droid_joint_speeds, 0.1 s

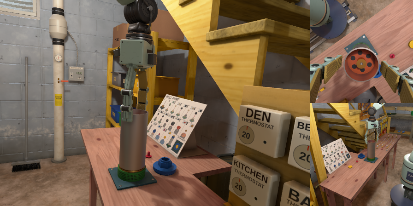R joints 74 10 124 0 46 -123, 175 -506 243, 0 0 -100, 75 -66 0, 113. Torso joints 14. Camera -472 -287 386, 90 -41 -15, -40 -91 7

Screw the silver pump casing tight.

[0.01, 0.02, -0.04, 0.03, 0.04, -1.20, 0.36, 0.000]
